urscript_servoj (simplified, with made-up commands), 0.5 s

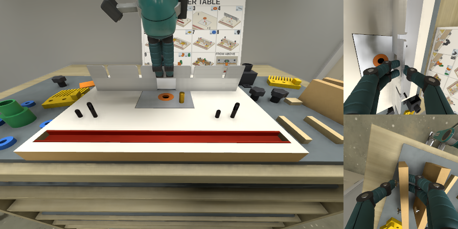R joints 59 110 -58 120 -83 65 99, 364 -437 60, 1 0 -100, -36 93 0, 19, tips 0 -17 145, 12 19 146, -12 19 146. L joints 96 41 -71 117 -122 93 95, 475 15 97, 43 -3 -90, 90 0 43, 1, tips 0 9 145, 12 -9 146, -12 -9 146. Torso joints 432. Base. Head 0 38. Camera 189 0 179, 79 0 -62, 0 -100 0
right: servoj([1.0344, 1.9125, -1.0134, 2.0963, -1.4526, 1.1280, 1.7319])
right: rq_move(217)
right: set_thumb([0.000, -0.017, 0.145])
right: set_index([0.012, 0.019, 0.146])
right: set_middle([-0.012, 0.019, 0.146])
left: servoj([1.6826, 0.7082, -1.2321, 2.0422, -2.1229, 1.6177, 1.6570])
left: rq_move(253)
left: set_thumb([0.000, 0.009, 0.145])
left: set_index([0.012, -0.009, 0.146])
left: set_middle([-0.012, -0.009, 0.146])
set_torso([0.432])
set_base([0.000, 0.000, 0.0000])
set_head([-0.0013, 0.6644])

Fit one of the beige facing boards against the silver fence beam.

right: servoj([1.0338, 1.9133, -1.0140, 2.0973, -1.4527, 1.1268, 1.7320])
right: rq_move(246)
right: set_thumb([0.000, 0.012, 0.130])
right: set_index([0.012, -0.007, 0.135])
right: set_middle([-0.012, -0.006, 0.136])
left: servoj([1.6940, 0.7120, -1.2204, 2.0450, -2.1123, 1.6269, 1.6543])
left: rq_move(255)
left: set_thumb([0.000, -0.018, 0.127])
left: set_index([0.012, 0.014, 0.134])
left: set_middle([-0.012, 0.015, 0.133])
